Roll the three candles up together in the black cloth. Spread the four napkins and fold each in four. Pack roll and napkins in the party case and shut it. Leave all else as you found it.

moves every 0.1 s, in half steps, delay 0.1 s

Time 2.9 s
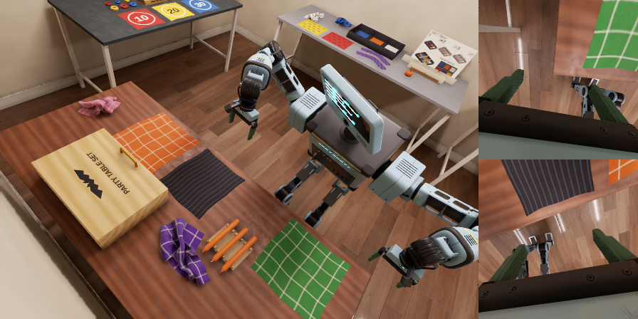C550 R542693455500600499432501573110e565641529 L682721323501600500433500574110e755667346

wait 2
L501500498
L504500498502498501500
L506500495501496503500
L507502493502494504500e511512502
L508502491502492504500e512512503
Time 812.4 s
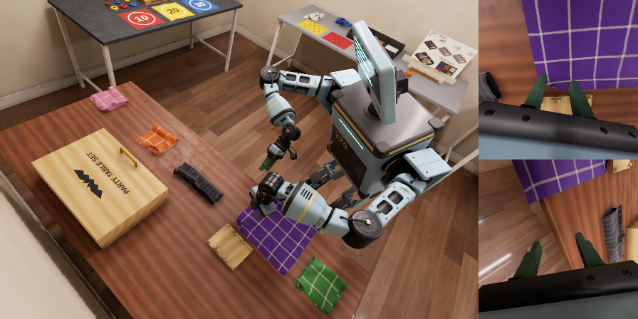C550 R578735436457577453442437449056e574674532 L564731376500600501552501414037e631669338

R517510492490488518500 L490504493500470500500
R517514492489492517500 L489506495500470500500e493496507
R516516491488496514500 L489506495500468500500
R513518492487498513500e508534498 L489506498500468500500
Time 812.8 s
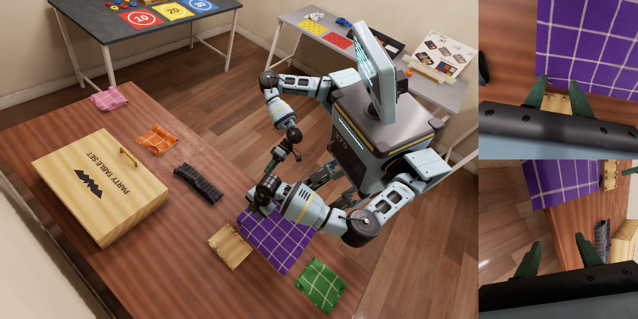C550 R582738434451566443457425450056e576683533 L562732375500600500572500431037e630669340

R513518492485500512500 L489508498500468500500
R513518492485500512500 L489508498500468500500
R513518492487500513500 L489508498500468500500
R513518492487500513500 L489508498500468500500
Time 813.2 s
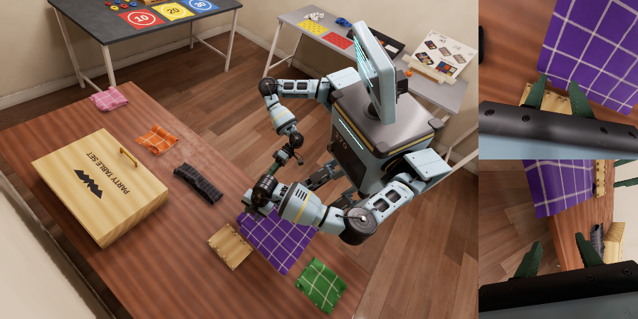C550 R585741433446556437464417457056e578689533 L560733374500600500586500448037e629670341

R513518492488500511500 L489508498500468500500
R514518493486500510500 L491508496500468500500
R516516491485498512500 L491508496500468500500
R516516491487498513500 L489508498500470500500
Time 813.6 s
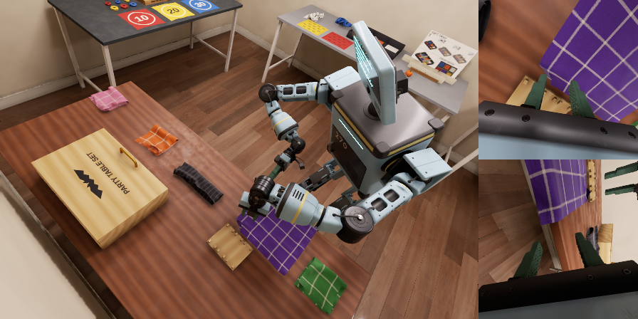C550 R588745431442543431472410467056e583700532 L557735374500600500596500473037e628671344

R513516492487500513500 L489508498500470500500
R512518493487500513500 L489508498500468500500
R514518493485500512500e515530488 L488508497500468500500e493498510
R514516493485500512500 L489506498500468500500
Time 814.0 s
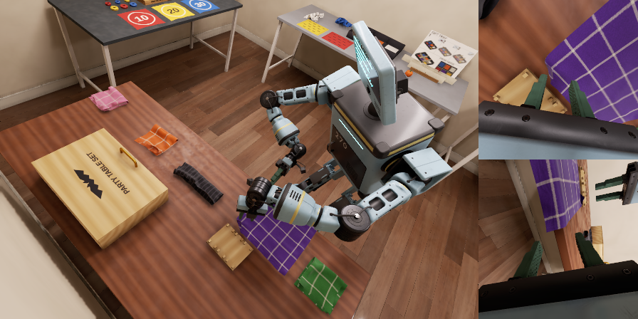C550 R590749429439532428480405476056e586705531 L555737373500600500600500494037e627673345

R514516493488500511500 L489506498500468500500
R513514495489500509500 L492508497500474500500
R511512495490500508500 L492506497500478500500
R507510497493500507500 L494504498500482500500
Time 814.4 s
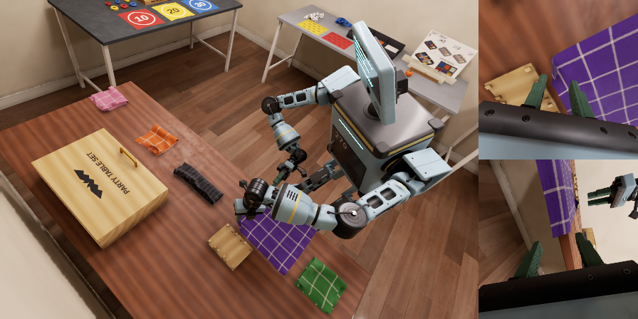C550 R593752428436519425488402485056e589711529 L553738373500600500599500516037e625673347

R504506498495500504500 L496502499500490500500
R503502499 L498500499500496500500
L500500500
R500500500 L500500500
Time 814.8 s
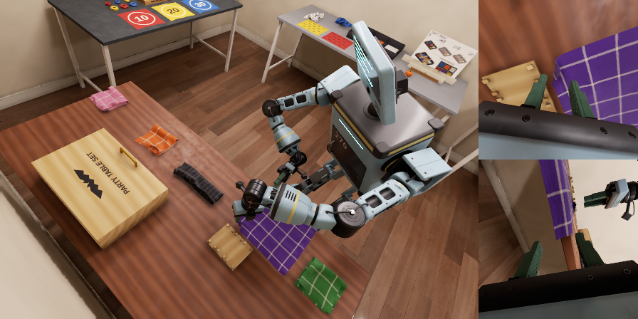C550 R595753427436514425491401490056e591714528 L552739372500600500597500525037e625673348

hold
R500500500500500500508
R499500497 L500502500
R496500495
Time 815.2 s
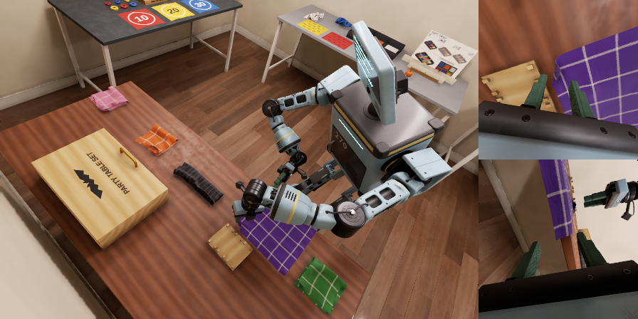C550 R595753427436514425490401489064e591714528 L552739372500600500597500525037e625673348

R491502492 L498504499
R488502489 L498506499
R487502487 L498510499
R487500484501498503500 L500510500
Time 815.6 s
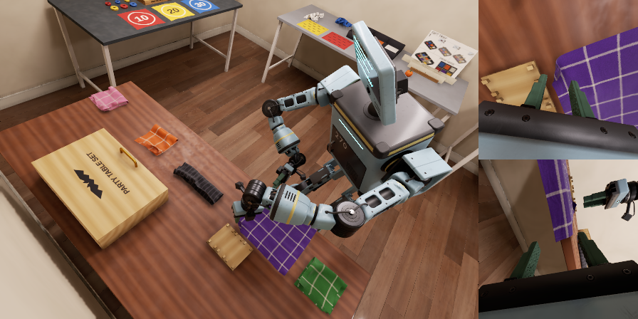C550 R593754425436514425490401490064e590714527 L552740372500600500597500525037e625674349

R485500483502498501500 L500512500
R485502483 L499512497
R485502483502500497500e490492483 L499510497
R485500483505500496500 L498510499499500502500
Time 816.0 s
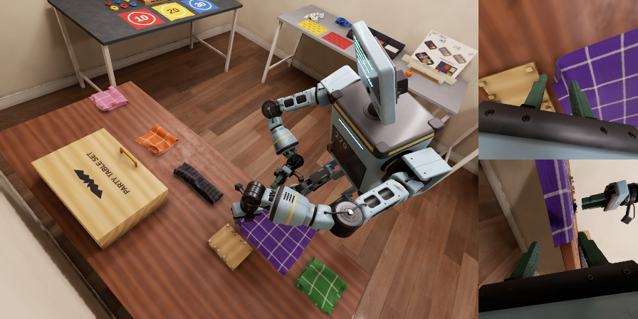C550 R589754421437515424490401488064e589713523 L552743372500600500597500525037e625675349

R484500482506500495500 L500510500
R485500483506500495500 L500510500
R485500483508500496500 L500510500
R485500483509502494500 L500512500
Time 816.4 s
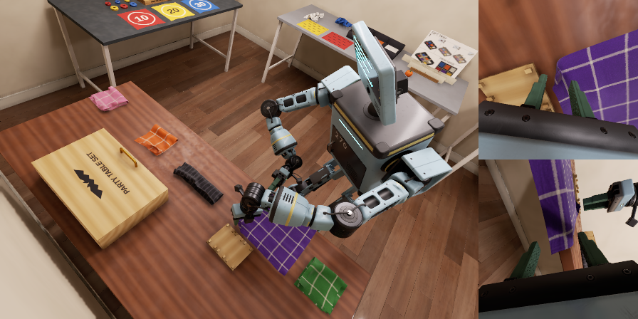C550 R586754418437520425487402484064e587711521 L552744372500600500597500525037e625676349

R484500484508502491500 L500512500
R487498487508500491500 L500510500
R491496489511500491500 L500510500
R492496490514500490500 L500510500
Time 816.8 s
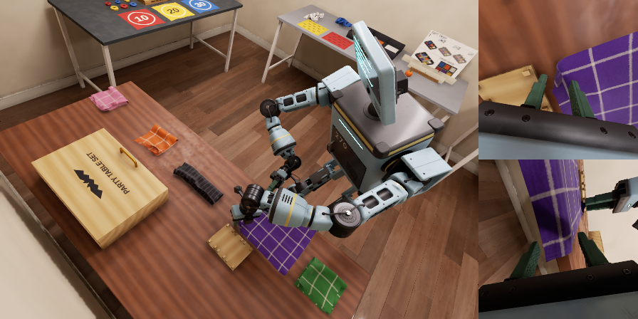C550 R583753414438531427480405477064e584708518 L552747372500600500597500525037e625678350

R493496493514500490500 L500510500
R496496495511500491500 L500508500
R497496498507500493500
R498498499506500495500 L500502500
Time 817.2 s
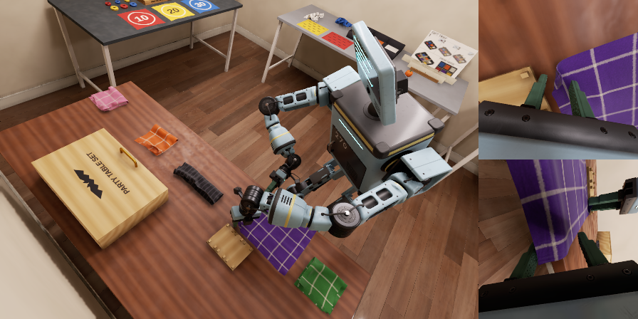C550 R582753413441540430475408469064e582705517 L552749372500600500597500525037e625679350

hold
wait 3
R500500500
R500498500
L500502500
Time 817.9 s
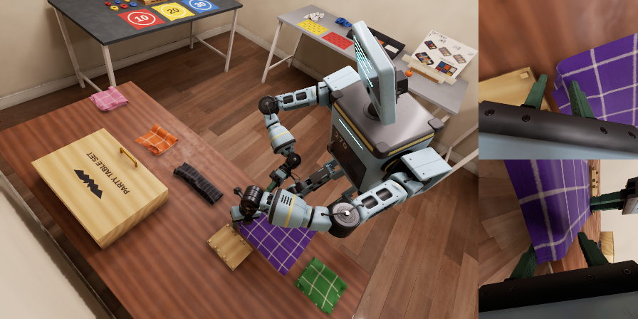C550 R582752413441542431473409467064e581704516 L552749372500600500597500525037e625679350

R500498500
R500498500
R500496500
Re497492498
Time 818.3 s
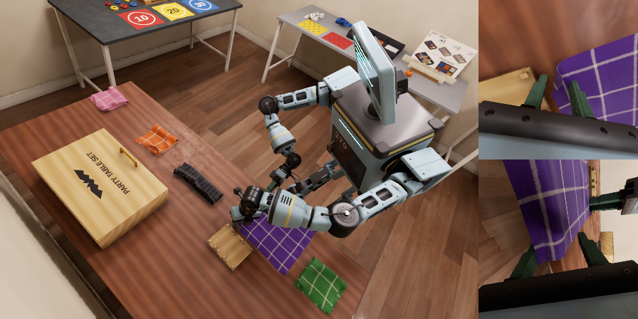C550 R582752413441542431473409467064e581703516 L552749372500600500597500525037e625679351

R500498500
R500498500
R500498500 L500502500
R500496500
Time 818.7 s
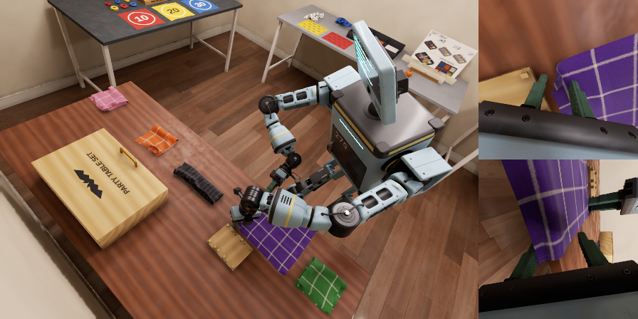C550 R582751413441542431473409467064e581702516 L552749372500600500597500525037e625679351

R500496500 L500502500
hold
R500498500
R500496500
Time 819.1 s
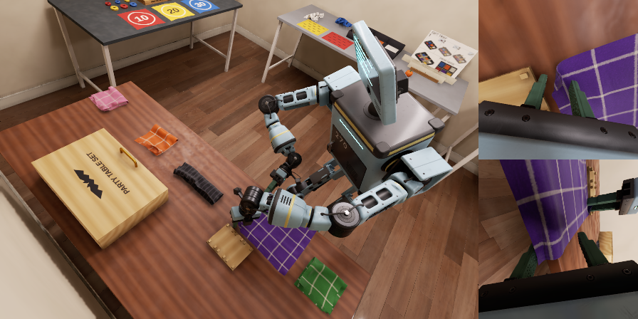C550 R582751413441542431473409467064e581702516 L552750372500600500597500525037e625679351

hold
R500498500
R500498500
R500496500 L500502500
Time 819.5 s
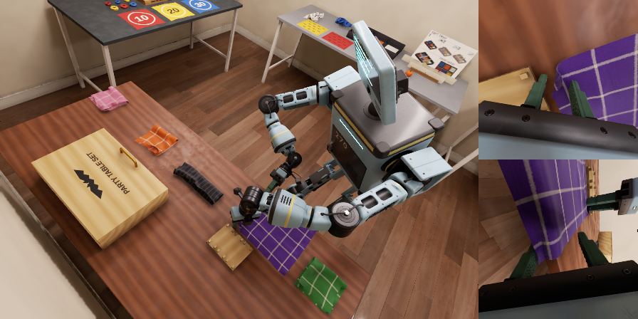C550 R582750413441542431473409467064e581702516 L552750372500600500597500525037e625679351

hold
hold
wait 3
R502498504
R504498505
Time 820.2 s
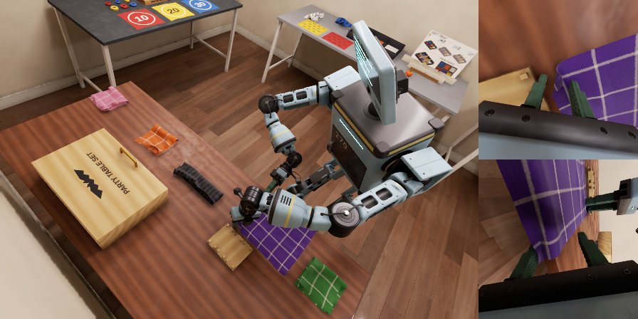C550 R582750413441542431473409467064e581702516 L552750372500600500597500525037e625679351

R504498505498500499500
R505498506
R506496509
R506496509
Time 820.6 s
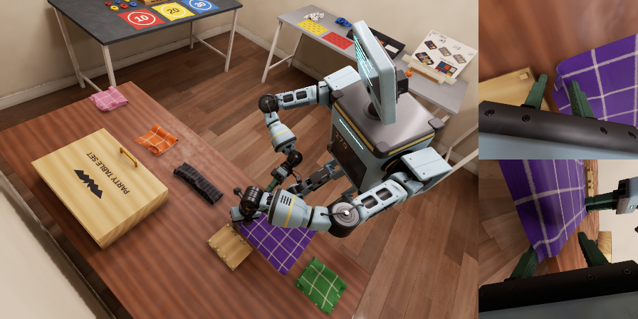C550 R583749414442542431473409468064e581702517 L552750372500600500597500525037e625679351

R505496506
R505496506
R505494506498500503500
R505492506495500504500
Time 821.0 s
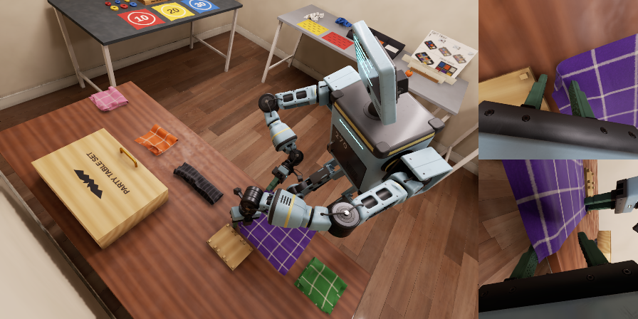C550 R584748416442542431473409468064e581702519 L552750372500600500597500525037e625679351

R505490506494500505500
R505490506491500506500
R505490503490500508500
R503490502489500509500e505508503
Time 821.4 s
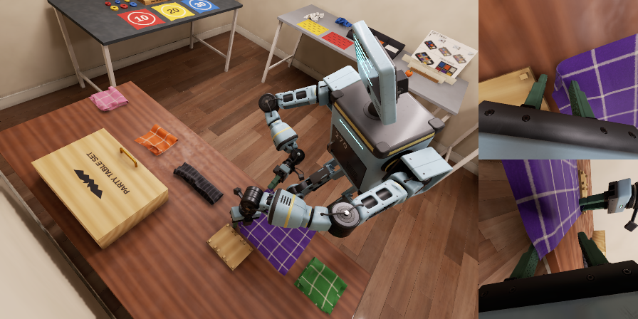C550 R586746417440535428477406473064e582704521 L552750372500600500597500525037e625679351

R502490504488500511500e505510503
R502492504488500511500e508512506
R502492504488500511500e508512506
R503492502488500511500
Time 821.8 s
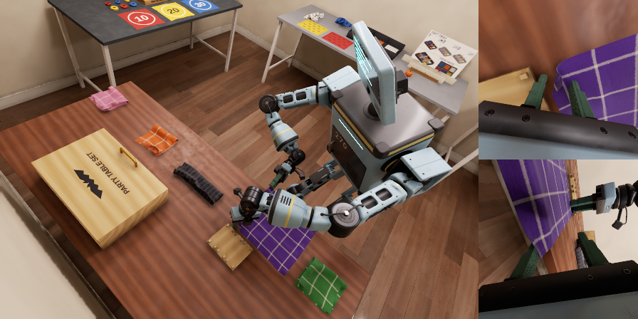C550 R586744418438525426483403481064e583705522 L552750372500600500597500525037e625679351

R503494502488500511500
R503494502489500509500
R503496502491500506500
R502496501495500504500
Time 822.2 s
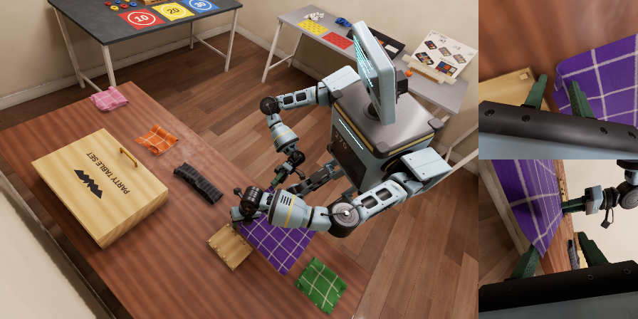C550 R587743418436513424492401490064e586708523 L552750372500600500597500525037e625679351

R500498500498500503500
hold
R500500500
hold
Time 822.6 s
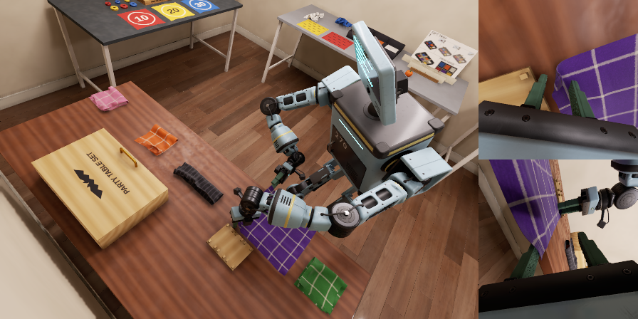C550 R587742419436510424493401492064e586709523 L552750372500600500597500525037e625679351

hold
R500502500500500500497 L500500500500498500497
hold
R500504500500500500497
R500504500 L500500500500500500497
R502504501500500500497
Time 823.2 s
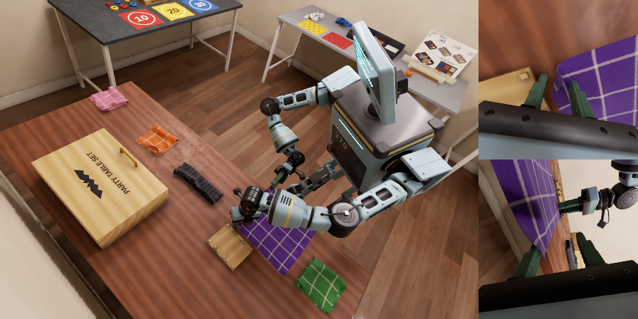C550 R587743419436510424494401492058e586709523 L552750372500600500597500526035e625679351

R500504500 L500500500500500500497
R499504502500500500497
R500504500 L500500500500500500497
R500504500500500500497
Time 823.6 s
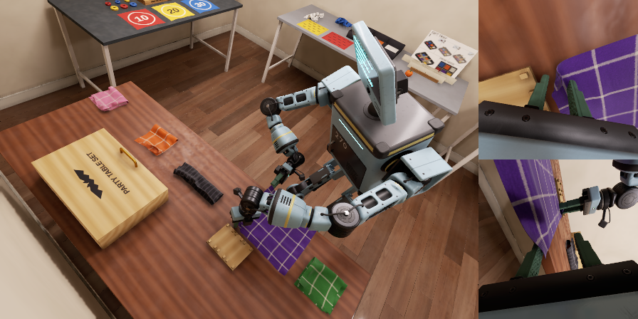C550 R587744419436510424494401492052e586710523 L552750372500600500597500526028e625679351

R500504500 L500500500500500500497
R502504501500500500497
R502504501 L500500500500500500497
R500504500500500500497
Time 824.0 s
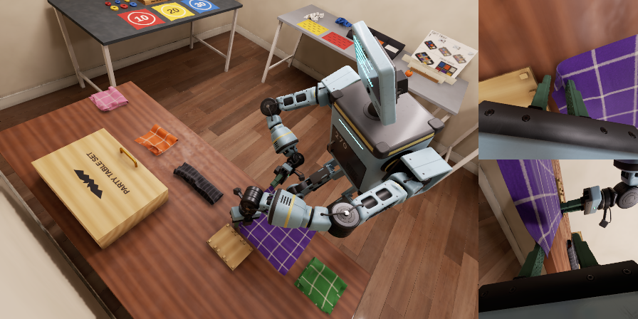C550 R587745419436510424494401492046e587710523 L552750372500600500597500526022e625679351

R500504500 L500500500500500500497
R500504500500500500497
R500504500 L500500500500500500497
R500504500500500500497
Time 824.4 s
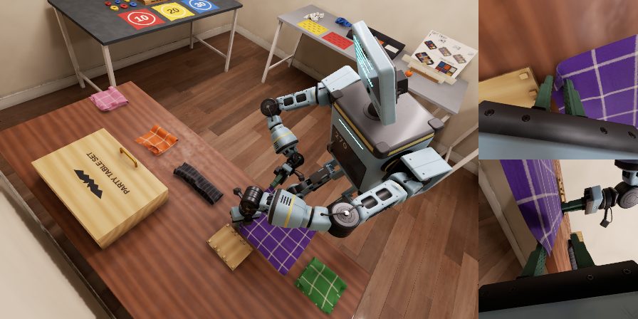C550 R587745419436510424494401492041e587710523 L552750372500600500597500526019e625679351

R500504500 L500500500500500500497
R502504501500500500497
R502504501 L500500500500500500497
R500504500500500500497
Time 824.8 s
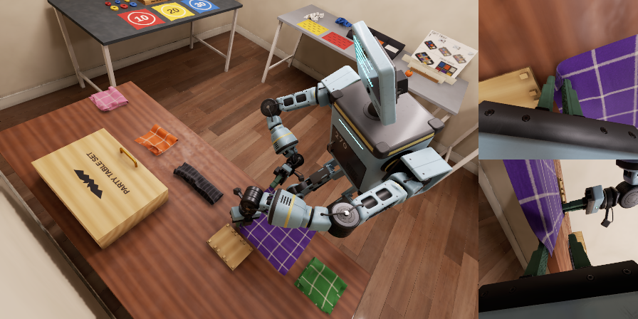C550 R587746419436510424494401492035e587711523 L552750372500600500597500526013e625679351

R500504500 L500500500500500500497
R500504500500500500497
L500500500500500500497
R500502500500500500497
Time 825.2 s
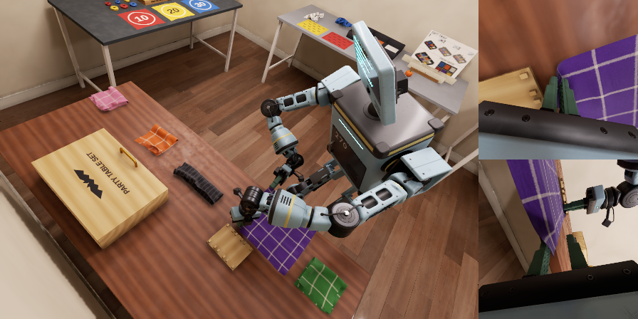C550 R587747419436510424494401492029e588711523 L552750372500600500597500526002e625679351

R500504500
R500506500500500500497
hold
R500502500500500500497 L500500500500500500506
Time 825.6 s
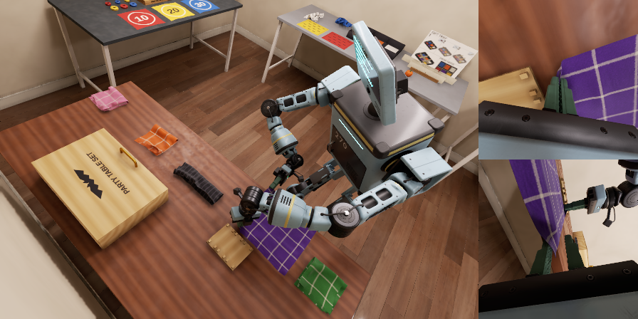C550 R587748419436510424494401492023e588712523 L552750372500600500597500526001e625679351

hold
R500500500500500500497
hold
R500500500500500500497
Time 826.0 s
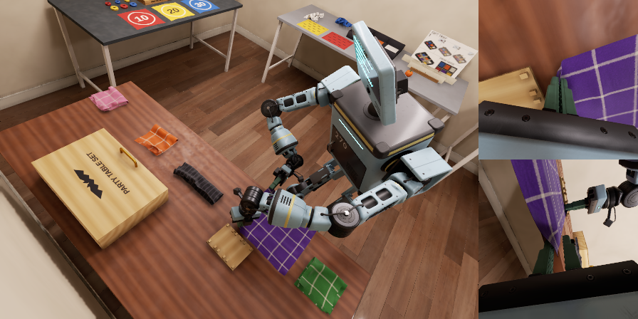C550 R587748419436510424494401492017e588712523 L552750372500600500597500526001e625679351

hold
R500500500500500500497
hold
R500500500500500500497
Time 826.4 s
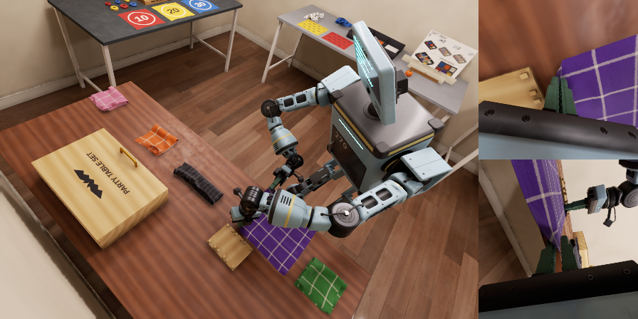C550 R587748419436510424494401492011e588712523 L552750372500600500597500526001e625679351

hold
R500500500500500500497
L500500500500500500490
hold
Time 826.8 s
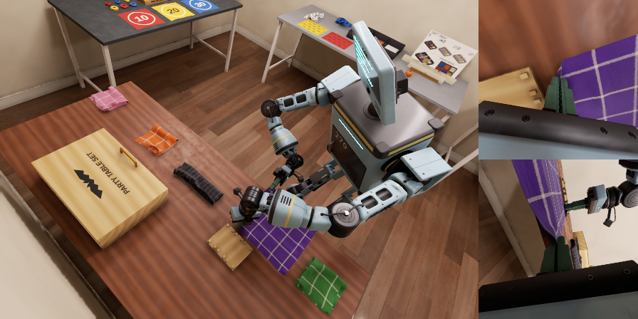C550 R587748419436510424494401492002e588712523 L552750372500600500597500526001e625679351

hold
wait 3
R500498500502500501500 L499498502500504500500
R500496500504498505500 L499496502500506500500
R500492500508498510500e490490493 L497492501500508500500
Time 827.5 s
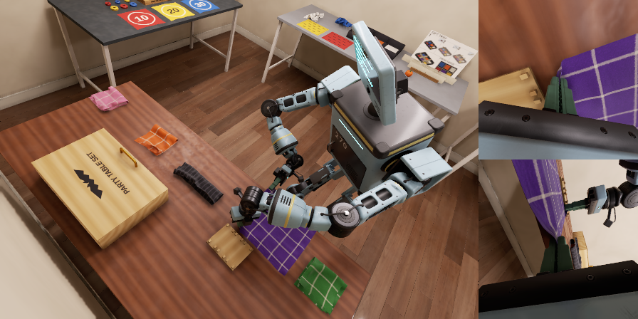C550 R587748419436510424495401491002e588711523 L552749372500600500597500524001e625679351

R501490498511498512500e490488490 L496490502500512500500
R504488498514498515500e491488492 L496486502500516500500
R503484499516498518500 L496484502500518500500
R502484497517496521500 L496484502500520500500
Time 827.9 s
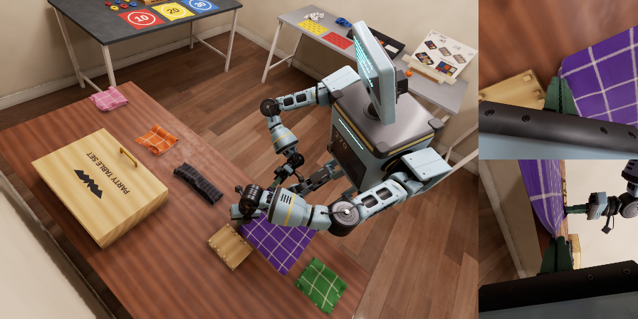C550 R588745419436511424505402482002e586709521 L551747372500600500599500515001e624678351

R503484495517496521500 L497482501500520500500
R503482495515498520500 L499482497502518501500
R506484495517498521500 L503482495502518501500
R507484493517496521500e488486482 L506484492502518504500e508484481
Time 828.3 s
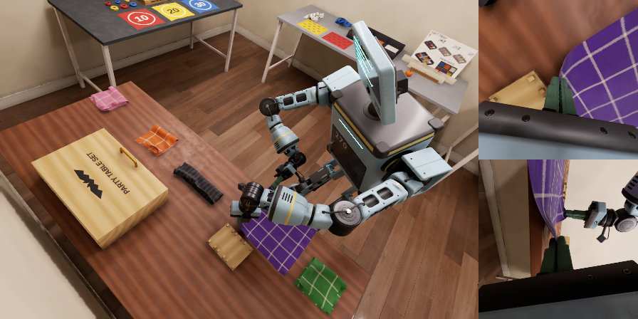C550 R589741418436510424522408469002e584707519 L551743372499600501600501499001e625676350

R508482491516496518500e487484479 L507482493502518504500
R510482490518498520500e490488479 L508482491502516504500
R508484491517498521500e492490480 L510484492502516504500
R510482490515496520500e492488480 L508482491502516504500
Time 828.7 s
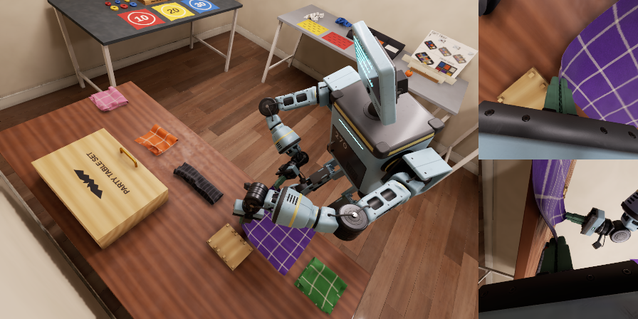C550 R590738416436511424535416459002e582704515 L552740370497600502599504488001e626673346

R510482490515496520500e493488478 L508482491502516504500
R510484490517498521500e492488476 L508482491504516505500
R511484491517498521500 L511484488504514505500
R513484487518498520500 L513484487504514505500
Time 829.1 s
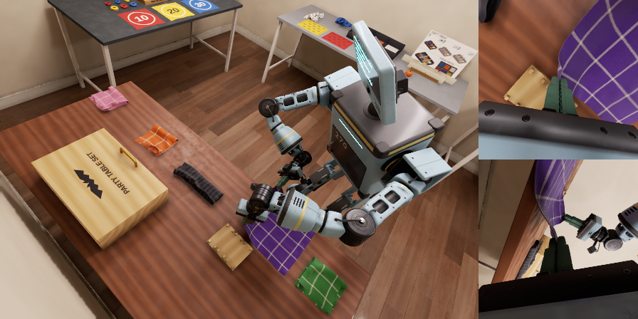C550 R593734414436510424549430449002e580701509 L555735368493600505596508475001e631671340

R515484486518498520500 L513484487504512505500
R515484486517496521500 L515484488502510504500
R515484486515496520500 L516484487502508504500
R513484487515498520500 L516486484504508505500
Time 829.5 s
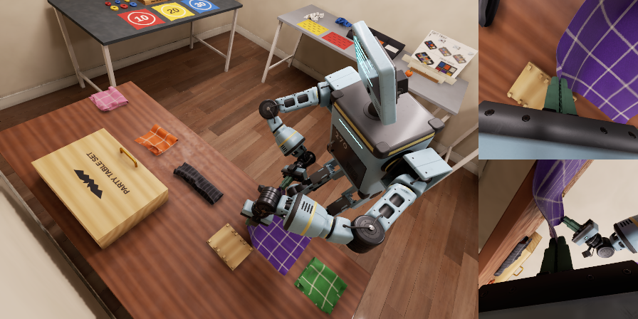C550 R596731411436510424559443443002e579700505 L557732366491599508594511468001e634671335

R515484486517498521500e496486463 L516486484504508505500
R515486486517496521500 L515486486503510507500
R516486484518496520500 L515484486503510507500
R516486484518498520500 L517486485504508505500
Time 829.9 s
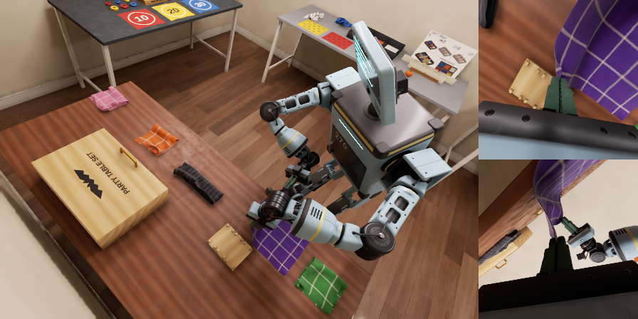C550 R599728408436510424568461438002e579697498 L561729362487599511591516462001e639670330

R516486484517498521500e505500475 L517488485504508505500
R518490484515496520500e508510484 L518490484504508508500
R518492484515496520500e509506480 L518490484504506508500
R520492482515498520500e509500470 L520494482504506508500
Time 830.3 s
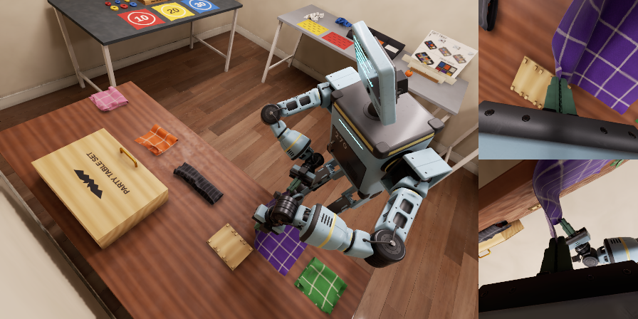C550 R604725404436510424574482435002e580697491 L565726359482597515587523457001e647670323

R520494482517498521500e509506472 L521494480504506508500
R521494480518496520500e512514479 L521494480504506508500
R521494480516496518500e510508478 L520494482504506508500
R518494484515498517500 L516494484505504506500
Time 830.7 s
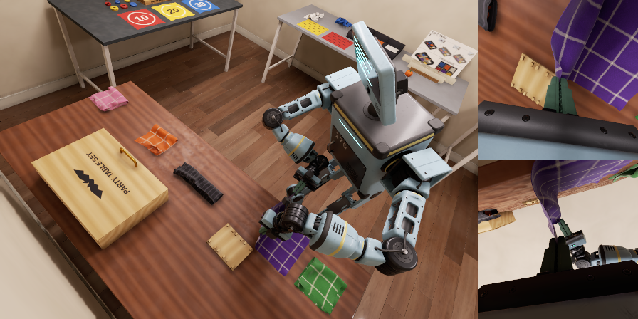C550 R607724400436511424576499436002e582698487 L569725355478596519584529454001e653670320

R515496486512498515500 L515496486504504505500
R510498490509498511500e505500486 L511498491502504504500
R506498495505498506500e507508497 L506498495
R504500498502500504500e503508502 L502498497502500501500
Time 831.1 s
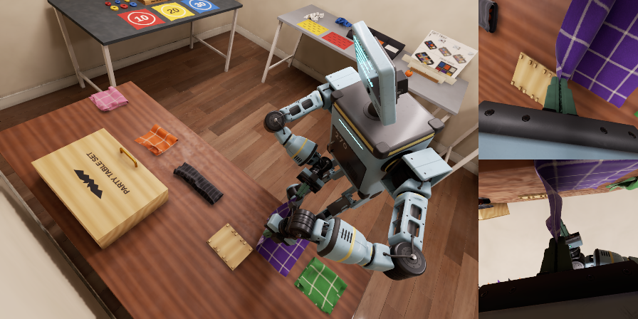C550 R611723398436511424577513437002e584698482 L572724352475594522582533453001e659670316

R500500500
hold
hold
hold
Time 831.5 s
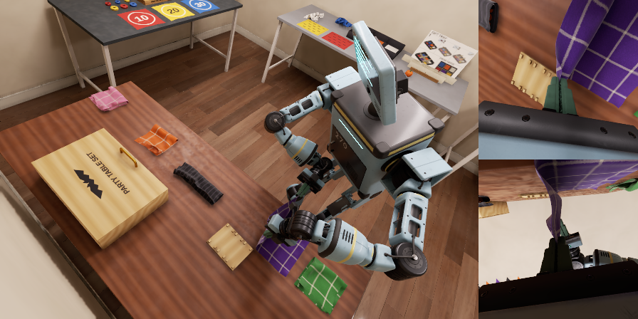C550 R611723397436510424576514437002e584699482 L572724352475594522582533453001e660670316

hold
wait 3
R501500498502500501500 L501502498501500503500
R502502497505498503500 L502502497501502503500
R506504495507498507500e503504495 L503504492502502504500
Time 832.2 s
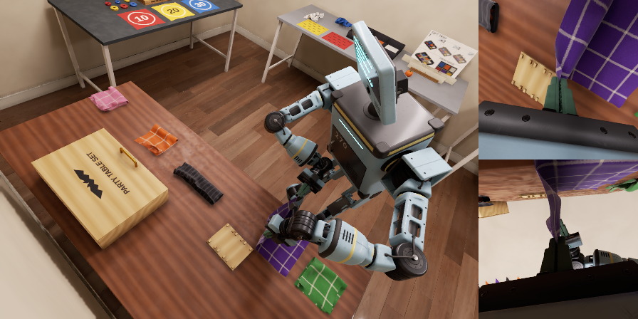C550 R611723397436510424576515437002e584699482 L572724352474594522582534453001e660670316

R509504494508498510500e508512496 L503506488504502508500
R511506491511498512500e512518496 L507508486506502509500
R512506489512498515500 L508508484506502509500
R512510489513498516500 L508510484506502509500
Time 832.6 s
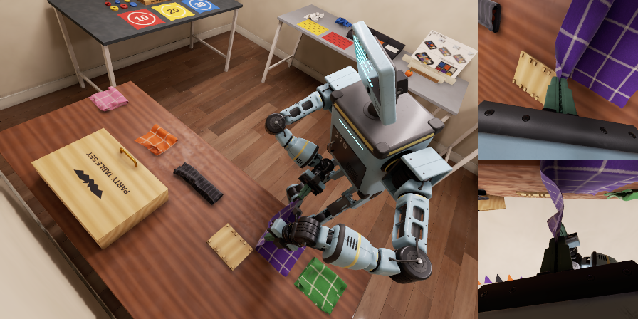C550 R613724396436511424576525440002e585701481 L573725349469592526579540453001e664672314

R511510488515498517500e511508488 L509512487506502509500
R511512488516498518500e512518496 L511512488506502509500
R511512491516496518500e511512491 L510512490504500508500
R513512492516496518500e508502484 L510512490505500506500
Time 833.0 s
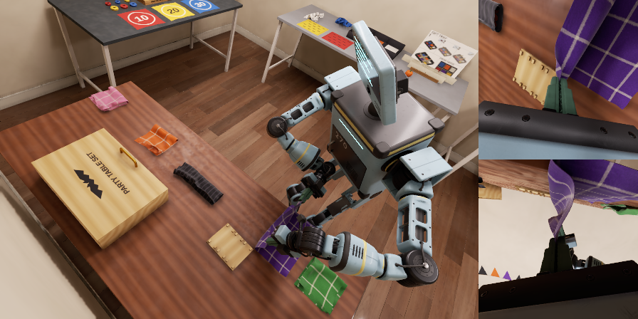C550 R615726393436511424572542445002e588703478 L575728346464588530575547454001e669674313

R511512491516498518500e511506488 L510510490505500506500
R510512490515498517500e512514493 L510512490504500505500
R507510493512498515500e509512497 L507510493502500504500
R505506496508498510500e505506496 L506506495503500502500
